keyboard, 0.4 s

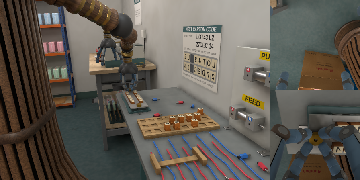R -59 396 1334, 0 100 0, -52 0 -85, 26, tips 0 -22 178, 23 0 179, 0 23 179, -21 0 179. L -213 248 1605, 0 100 0, 93 0 -37, 195, tips 0 110 179, 110 0 179, 0 -110 179, -110 0 179. Base. Camera 1271, -1 30 96, 100 5 0

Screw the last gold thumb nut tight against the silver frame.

R> d1 e42 x18 thumb 0 5 -2 index -7 0 -4 middle 0 -7 -3 ring 7 0 -4
